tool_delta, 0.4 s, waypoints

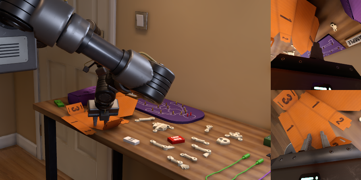R -119 511 1352, -15 80 59, 97 0 24, 30. L -71 440 1567, 43 90 -2, 32 -13 94, 0. Base. Camera 1328, 1 27 96, 100 -3 0

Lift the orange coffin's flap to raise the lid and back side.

R492501509500498500500 L501505508504500499540 B500500500
